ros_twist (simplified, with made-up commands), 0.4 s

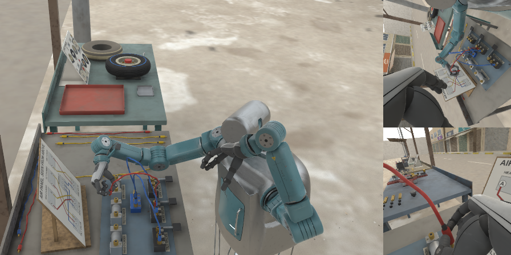R 585 -183 1033, -39 63 -67, 85 52 0, 1, tips 18 35 106, 19 57 107, 7 44 63. L 388 277 1392, 58 5 -81, 0 100 6, 96, tips 15 12 123, 21 -106 124, 4 -106 125. Base. Camera 921 1210 2153, -38 -79 -49, -92 40 7

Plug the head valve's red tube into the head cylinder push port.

right_twist: {linear: {x: 0.011, y: 0.215, z: -0.072}, angular: {x: 0.30, y: 0.20, z: 0.08}}
right_gripper: {position: 0.000}
right_thumb: {thumb_x: 0.000, thumb_y: 0.000, thumb_z: 0.000}
right_index: {index_x: 0.000, index_y: 0.000, index_z: 0.000}
right_middle: {middle_x: 0.000, middle_y: 0.000, middle_z: 0.000}
left_twist: {linear: {x: 0.000, y: 0.000, z: 0.000}, angular: {x: 0.00, y: 0.00, z: 0.00}}
left_gripper: {position: 0.096}
left_thumb: {thumb_x: 0.000, thumb_y: 0.000, thumb_z: 0.000}
left_index: {index_x: 0.000, index_y: 0.000, index_z: 0.000}
left_middle: {middle_x: 0.000, middle_y: 0.000, middle_z: 0.000}
cmd_vel: {linear: {x: 0.000, y: 0.000}, angular: {z: 0.000}}
